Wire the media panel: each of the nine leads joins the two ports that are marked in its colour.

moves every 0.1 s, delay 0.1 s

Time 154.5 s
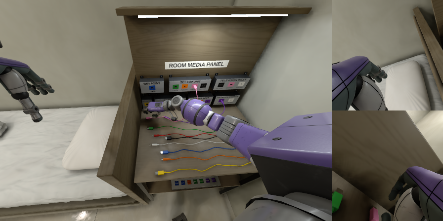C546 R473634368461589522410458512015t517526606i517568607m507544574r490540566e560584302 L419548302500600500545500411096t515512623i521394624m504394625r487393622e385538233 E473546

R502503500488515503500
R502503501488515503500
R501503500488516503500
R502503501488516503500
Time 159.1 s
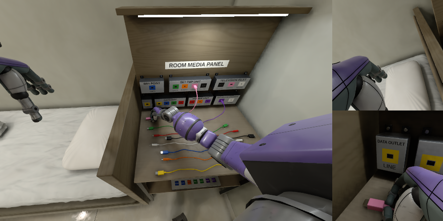C546 R474646369447585497487495599000t518536605i519553607m507544570r490540562e552596290 L419548302500600500545500411096t515512623i521394624m504394625r487393622e385538233 E473546

Rt501513494m500500497
Ri501487492m500500497r500500497
Rm500500497
R503497499
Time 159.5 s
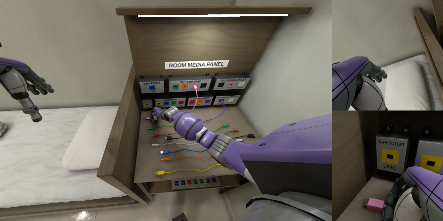C546 R474646369447585497487495599000t518537605i519554608m507544566r490540559e552596290 L419548302500600500545500411096t515512623i521394624m504394625r487393622e385538233 E473546

R507489496t501511494i502488493m500500497r500501498
R516481492500502500500t501510495i502490494
R530478484500505501500t500506497i501493496m500501498r500501498
R542483479499509501500t500505498i501494497r500501499
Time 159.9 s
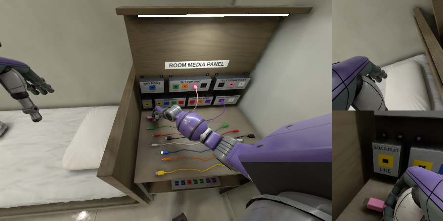C546 R478640367447585498489495599000t518537606i519553608m507544564r490541557e556596288 L419548302500600500545500411096t515512623i521394624m504394625r487393622e385538233 E473546

R549488476498511502500t501507497i502493496m500501499r500501499
R551492475497513502500t501508496i502492495r500502499
R553495475497515502500t501509496i502491495
R553497477497516502500t501510495i500490494
